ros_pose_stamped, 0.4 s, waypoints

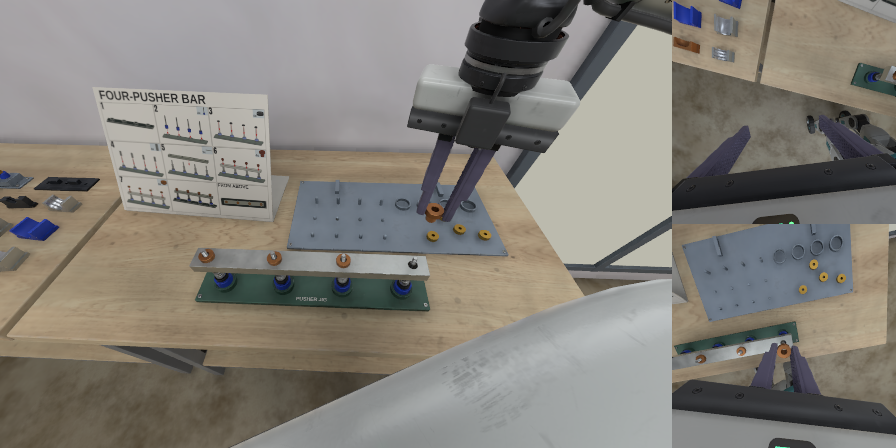R 318 -243 233, 0 0 -100, -67 -74 0, 25. L 391 443 256, 0 0 -100, 0 -100 0, 128. Base. Head -20 50. Camera 142 -26 480, 60 -22 -77, -34 -94 0
right_pose: {position: {x: 0.3181, y: -0.2428, z: 0.2330}, orientation: {x: 0.933, y: -0.359, z: 0.002, w: 0.001}}
right_gripper: {position: 0.0246}
left_pose: {position: {x: 0.3915, y: 0.4427, z: 0.2565}, orientation: {x: 1.000, y: 0.000, z: 0.000, w: 0.000}}
left_gripper: {position: 0.1280}
base: {forward: 0.0000, left: 0.0000, turn_left: 0.000}
head: {pan: -0.349, tilt: 0.871}

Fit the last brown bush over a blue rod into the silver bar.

right_pose: {position: {x: 0.3138, y: -0.2394, z: 0.1683}, orientation: {x: 0.933, y: -0.360, z: 0.000, w: 0.000}}
right_gripper: {position: 0.0000}
left_pose: {position: {x: 0.3914, y: 0.4425, z: 0.2567}, orientation: {x: 1.000, y: 0.000, z: 0.000, w: 0.000}}
head: {pan: -0.347, tilt: 0.871}
